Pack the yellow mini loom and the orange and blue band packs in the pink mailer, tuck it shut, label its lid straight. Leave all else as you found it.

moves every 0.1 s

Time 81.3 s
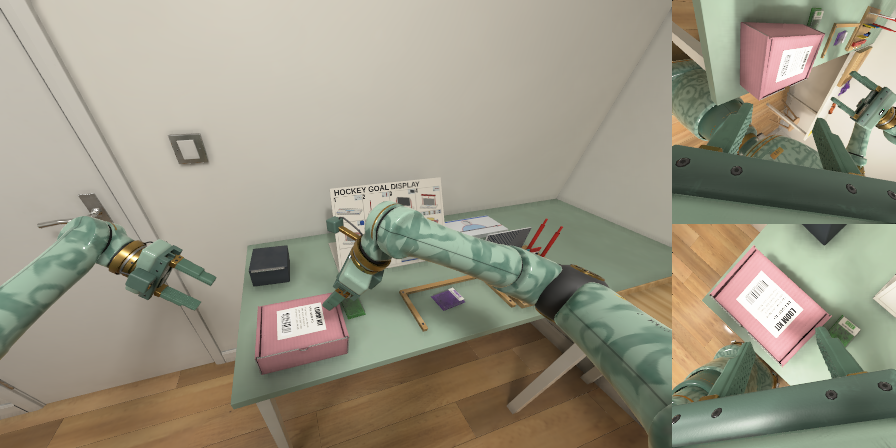C533 R500599331456588517536500593070e592572308 L432597328580559492560421515070e388573261

R524484500
R513491500
hold
hold
hold
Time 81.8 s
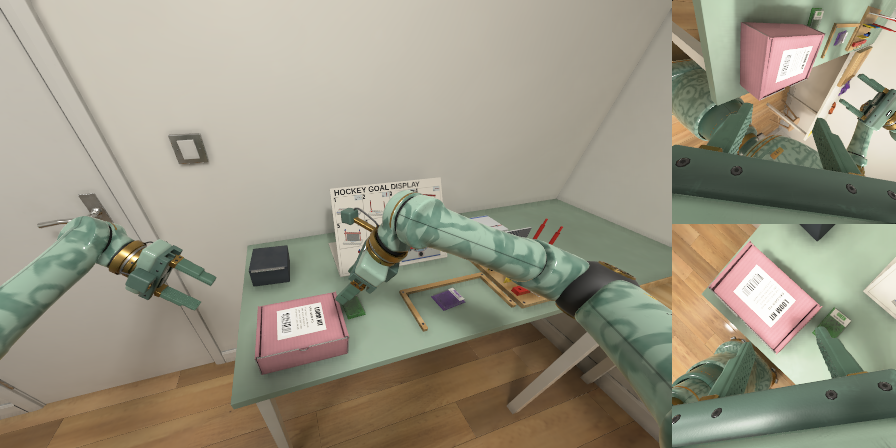C533 R506594331456588517536500593070e598569306 L432597328580559492560421515070e388573260

hold
hold
hold
hold
hold
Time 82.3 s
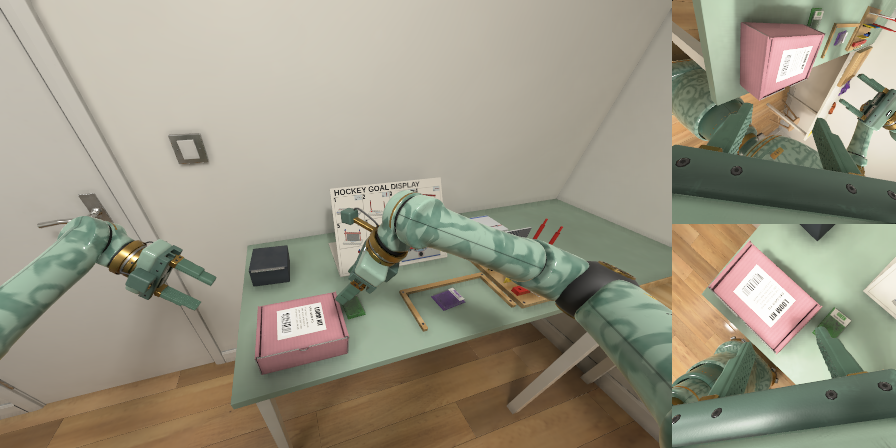C533 R506594331456588517536500593070e597569306 L432597328580559492560421515070e388573261

done
